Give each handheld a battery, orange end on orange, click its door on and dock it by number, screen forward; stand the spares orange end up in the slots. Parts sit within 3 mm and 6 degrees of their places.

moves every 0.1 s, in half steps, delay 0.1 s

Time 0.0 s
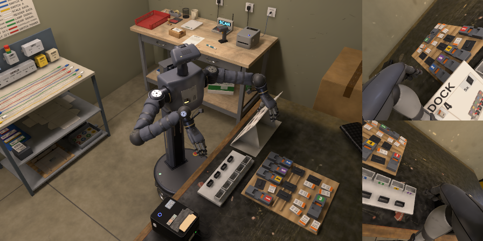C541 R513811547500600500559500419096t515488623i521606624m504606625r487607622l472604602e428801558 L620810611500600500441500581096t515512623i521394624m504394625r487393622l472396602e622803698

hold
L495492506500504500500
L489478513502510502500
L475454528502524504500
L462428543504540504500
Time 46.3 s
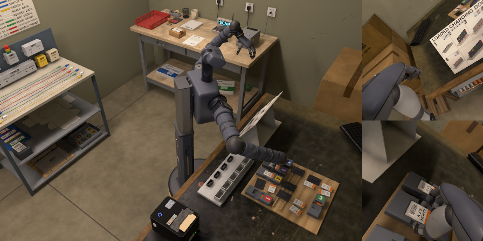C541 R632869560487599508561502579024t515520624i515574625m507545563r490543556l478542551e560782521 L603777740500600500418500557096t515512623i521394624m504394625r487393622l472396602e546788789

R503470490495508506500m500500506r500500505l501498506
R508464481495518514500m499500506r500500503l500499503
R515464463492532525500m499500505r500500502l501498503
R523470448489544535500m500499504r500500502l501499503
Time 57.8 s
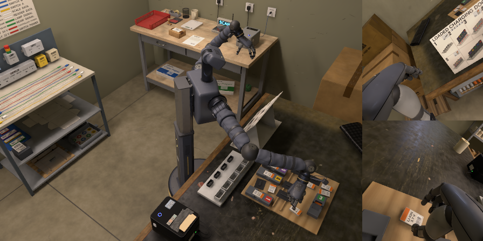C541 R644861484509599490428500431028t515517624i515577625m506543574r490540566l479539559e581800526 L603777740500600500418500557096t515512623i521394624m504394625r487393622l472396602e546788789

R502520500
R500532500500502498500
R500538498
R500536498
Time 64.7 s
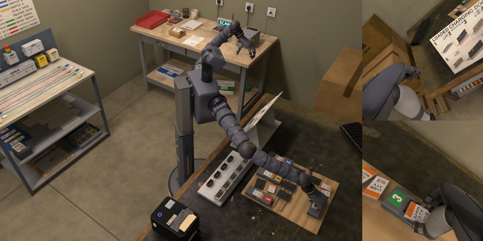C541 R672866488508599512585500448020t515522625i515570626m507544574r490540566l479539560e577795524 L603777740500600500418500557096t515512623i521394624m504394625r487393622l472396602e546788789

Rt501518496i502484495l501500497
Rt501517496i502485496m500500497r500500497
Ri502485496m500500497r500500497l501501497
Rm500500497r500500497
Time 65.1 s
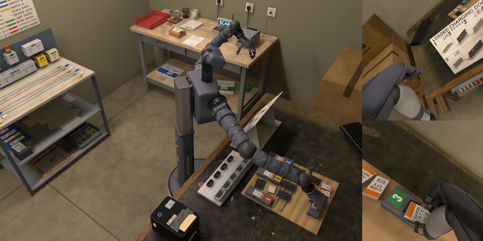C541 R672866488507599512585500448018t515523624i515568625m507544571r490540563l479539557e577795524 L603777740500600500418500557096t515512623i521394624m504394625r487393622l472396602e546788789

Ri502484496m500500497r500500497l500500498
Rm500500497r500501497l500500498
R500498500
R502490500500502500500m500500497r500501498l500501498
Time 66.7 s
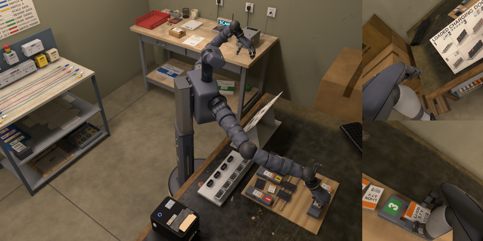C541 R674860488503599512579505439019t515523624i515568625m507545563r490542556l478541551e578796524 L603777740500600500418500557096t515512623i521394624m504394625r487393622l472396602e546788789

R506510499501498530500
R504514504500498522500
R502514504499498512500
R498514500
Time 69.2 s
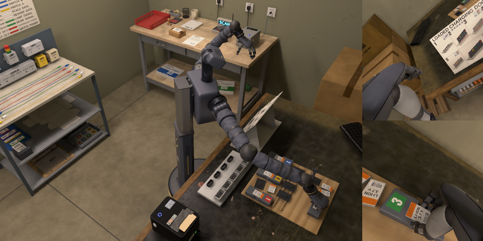C541 R675869488508599513579502439020t514522624i515569625m507545563r490542556l478541551e579801525 L603777740500600500418500557096t515512623i521394624m504394625r487393622l472396602e546788789

Rt500497500i500503500
R498498500t500496500i500504500
R500492500i500505500m500499505r500500503l500500503
R500482500498500500500t500499500m500499506r500499504l500499503
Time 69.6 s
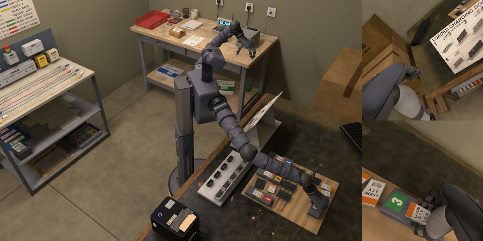C541 R674869488508599513579502439026t514518624i515573626m507545563r490542556l478541551e579801525 L603777740500600500418500557096t515512623i521394624m504394625r487393622l472396602e546788789

R500462500t501500500m500500506r500498507l501498506
R498442500m499500506r500500504
R500416500m499499505r500500503l500500503
R500400500r500500502l500500502
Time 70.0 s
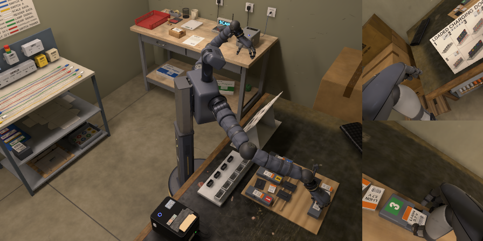C541 R674859488508599512579501439027t515518624i515576626m506544572r490541563l479539557e578796524 L603777740500600500418500557096t515512623i521394624m504394625r487393622l472396602e546788789

R500400500m500500502r500500502
R498414500r500500502
R500438500l501500501
R500462500r500499501
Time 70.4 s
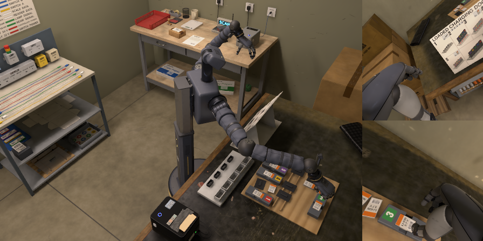C541 R674840488509599512579501439027t515518624i515576626m506544574r490541565l478539559e575789524 L603777740500600500418500557096t515512623i521394624m504394625r487393622l472396602e546788789

R500484500
hold
hold
hold
hold
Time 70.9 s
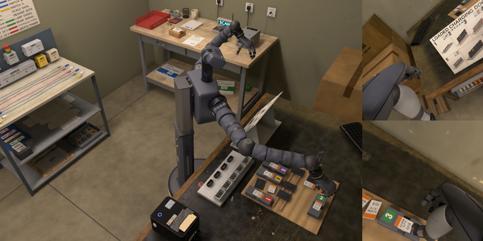C541 R674836488508599513579501439027t515518624i515576626m506544574r490540566l479539559e575789524 L603777740500600500418500557096t515512623i521394624m504394625r487393622l472396602e546788789

R500492500e502496500 L500492500e500492500
R500478500e502482500 L500476500e500476500
R500462500e502470500 L500460500e504464498
R500452500e502466500 L498452500e506458497
R498460500e502468500 L498462502e504464500
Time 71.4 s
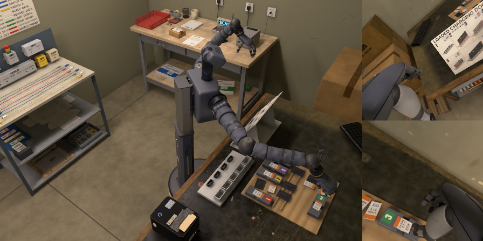C541 R675832488508599513579501439027t515518624i515576626m506544574r490540566l479539559e575786524 L603772740500600500418500557096t515512623i521394624m504394625r487393622l472396602e546784789

R498466500e500468500 L500468502e502468502
R500462502e500464500 L500464500e500462500
R500462502e502462500 L500462500e500462500
R500466500e502464500 L500464500e500464500
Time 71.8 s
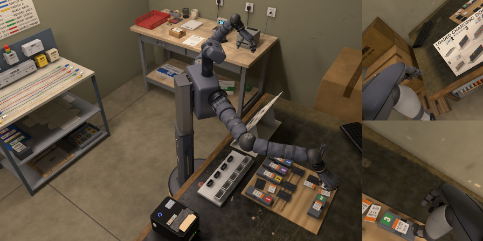C541 R674823488508599513579501439027t515518624i515576626m506544574r490540566l479539559e575778524 L603764740500600500418500557096t515512623i521394624m504394625r487393622l472396602e547776789

R500464500e502464500 L500464500e500464500
R500464500e502464500 L500466500e500466500
R500468500e500466500 L500470500e500468500
R500472500e500468500 L500474500e496470502
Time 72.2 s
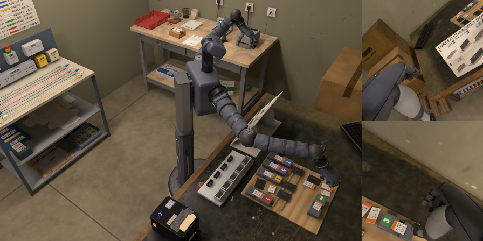C541 R674816488508599513579501439027t515518624i515576626m506544574r490540566l479539559e575770524 L603756740500600500418500557096t515512623i521394624m504394625r487393622l472396602e547768789

R500482500e500470500 L500484500e492478503
Re498484498
hold
hold
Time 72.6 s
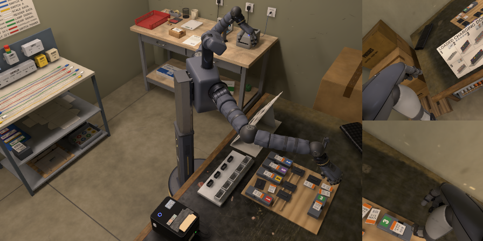C541 R674812488508599513579501439027t515518624i515576626m506544574r490540566l479539559e575765524 L603753740500600500418500557096t515512623i521394624m504394625r487393622l472396602e545764789

hold
hold
L498498500 B500500498
B500500493
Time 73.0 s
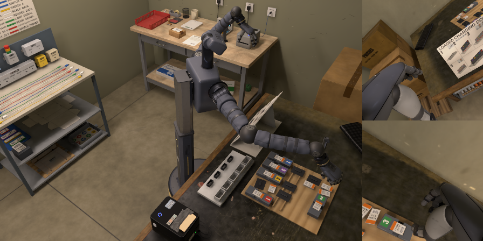C541 R675812488508599513579501439027t515518624i515576626m506544574r490540566l479539559e575765524 L603753740500600500418500557096t515512623i521394624m504394625r487393622l472396602e545764789

B500500487
B500500480
R498500498 B500500474
B500500468
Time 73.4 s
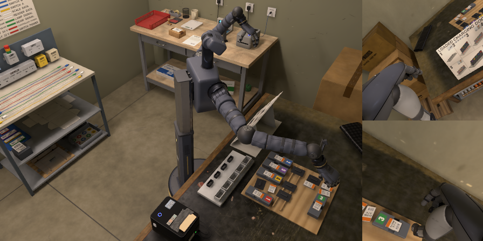C541 R669812483509599512577501436027t515518624i515576626m506544574r490540566l479539559e571765522 L606753737500600500419500559096t515512623i521394624m504394625r487393622l472396602e550764788

R498500498 L500500498 B500500462
B500500456
R498500500 B500500451
B500500446
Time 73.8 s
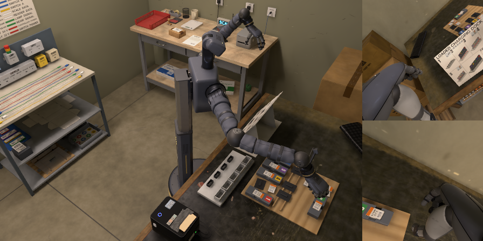C541 R649812467510599511570501428027t515518624i515576626m506544574r490540566l479539559e556765517 L615753727500600500426500568096t515512623i521394624m504394625r487393622l472396602e565764784

R498500498 B500500441
L500498500 B500500437
R498500500 B500500433
R498500500 B500500429
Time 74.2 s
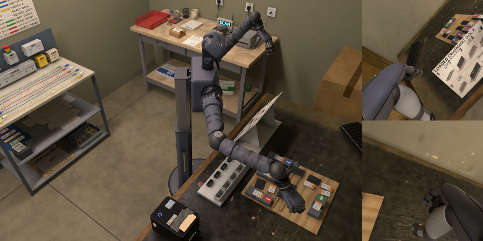C541 R615812447512599509556501417027t515518624i515576626m506544574r490540566l479539559e532765512 L626753709500600500439500579096t515512623i521394624m504394625r487393622l472396602e587764774

B500500425
R498500500 L498500498 B500500422
B500500419
B500500417
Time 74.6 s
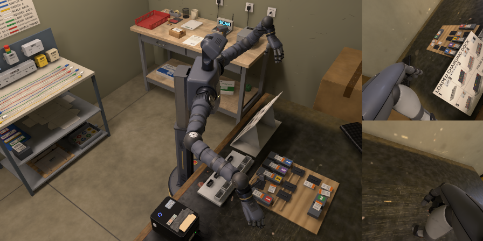C541 R568812431514599507537501407027t515518624i515576626m506544574r490540566l479539559e501764513 L636753684500600500458500591096t515512623i521394624m504394625r487393622l472396602e612764756

B500500415
B500500414
B500500413
B500500412
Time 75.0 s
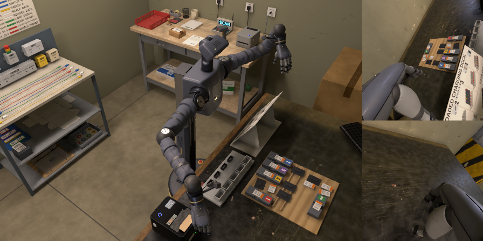C541 R511812426515599503513501401027t515518624i515576626m506544574r490540566l479539559e467764521 L641753653500600500482500598096t515512623i521394624m504394625r487393622l472396602e635764729

B500500412
B500500413
B500500415
B500500416
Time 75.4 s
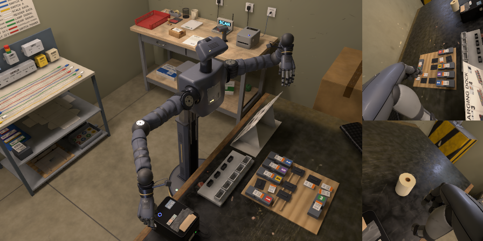C541 R453812435515599499487501401027t515518624i515576626m506544574r490540566l479539559e435764539 L637753622500600500508500600096t515512623i521394624m504394625r487393622l472396602e651764697

B500500417
B500500420
B500500423
B500500426
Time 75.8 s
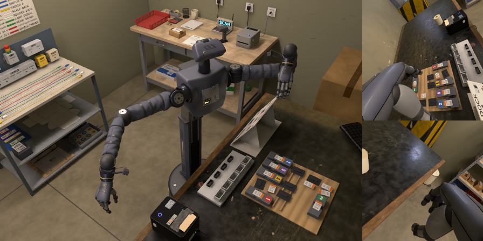C541 R403812457515599495463501407027t515518624i515576626m506544574r490540566l479539559e410764563 L626753594500600500532500595096t515512623i521394624m504394625r487393622l472396602e658764663

B500500429
L502500502 B500500434
B500500439
R502498500 B500500443
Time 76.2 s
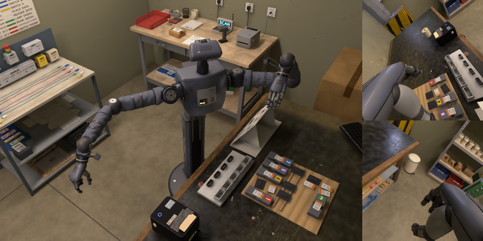C541 R364812486513599492444501417027t515518624i515576626m506544574r490540566l479539559e394764587 L611753573500600500551500586096t515512623i521394624m504394625r487393622l472396602e657764634

B500500448
B500500453
R502500498 B500500459
L502500500 B500500464
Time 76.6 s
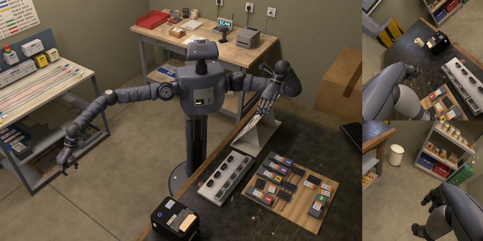C541 R340812512512599490432501427027t515518624i515576626m506544574r490540566l479539559e385764608 L598753559500600500564500577096t515512623i521394624m504394625r487393622l472396602e653764612

B500500471
B500500477
R502498500 L502500502 B500500483
R502498498 L504500502 B500500488
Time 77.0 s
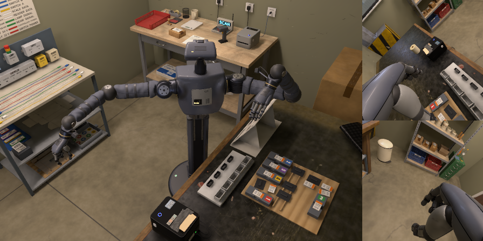C541 R328812529511599489426501433027t515518624i515576626m506544574r490540566l479539559e382765620 L589753552500600500571500571096t515512623i521394624m504394625r487393622l472396602e649764600

R502500498
hold
hold
hold
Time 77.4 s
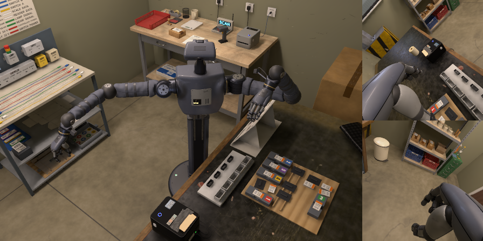C541 R326812533511599489424501435027t515518624i515576626m506544574r490540566l479539559e381765623 L587753551500600500572500569096t515512623i521394624m504394625r487393622l472396602e648764597

hold
hold
hold
Li498500500m500512501r500507501l500501501
Li496500500m500543488r500533498l501518507
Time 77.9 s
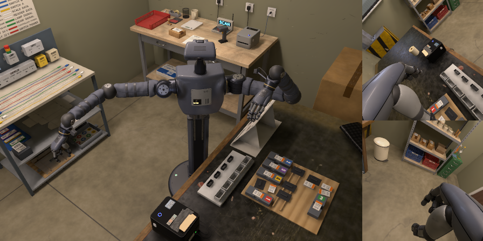C541 R326812533511599489424501435027t515518624i515576626m506544574r490540566l479539559e381765622 L587753551500600500572500569096t515512623i521394624m504394625r488393622l472396602e648764598

Li495500500m501558464r501561474l505549500
Lm502543455r502554453l507562474
Li498500500m502519466r499529452l505542454
Lm501504486r500507473l502515462
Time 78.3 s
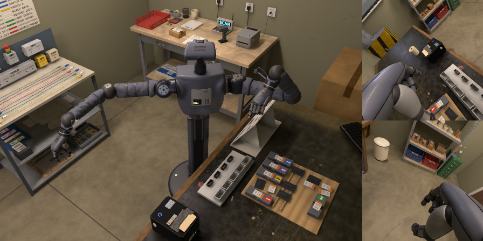C541 R326812533511599489424501435027t515518624i515576626m506544574r490540566l479539559e381765622 L588753551500600500572500569072t515512623i516396624m505454586r488458586l478456591e648764598

Lm500502493r501501489l500500480
hold
Ri500501500 Lm500500497
Rt500494501i501508501m500501507 Lr501500498l501500499
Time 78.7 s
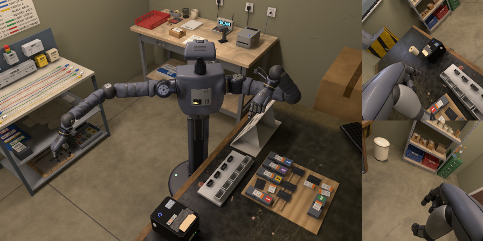C541 R326812533511599489424501435027t515518624i515576626m506544574r490540566l479539559e381765622 L588753551500600500572500569072t515512623i515394624m506457575r490460567l478461561e648764598

Rt500484501i502517501m499509530
Rt500475500i505521500m498537547
Rt500477498i505518499m499553541
Ri507513498m501550520
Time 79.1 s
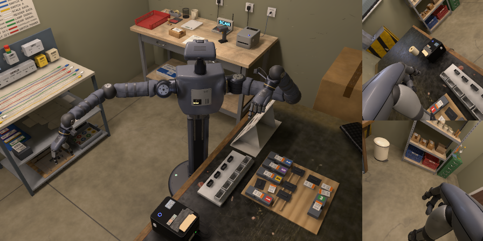C541 R326812533511599489424501435068t515497625i518597626m505564616r490540566l479539559e381765622 L588753551500600500572500569072t515512623i515394624m506456575r490460566l479461560e648764598

Rm502529502
Rm502513499
hold
Rm500502500
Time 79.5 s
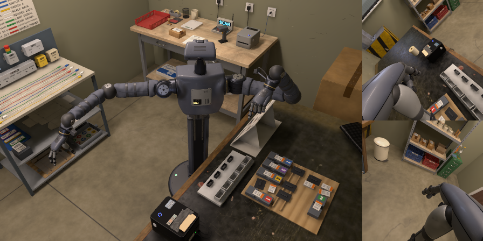C541 R326812533511599489424501435096t515488623i524606624m506605625r490540566l479539559e381765622 L588753551500600500572500569072t515512623i515394624m506456575r491460566l479461560e648764598

L502502500t500497501i500503501
L510510501t500489502i500511502
L520522500500498500500t500489501i500511501
L540546502t500488500i500513497
L562570502500496502500t500492496i500511491
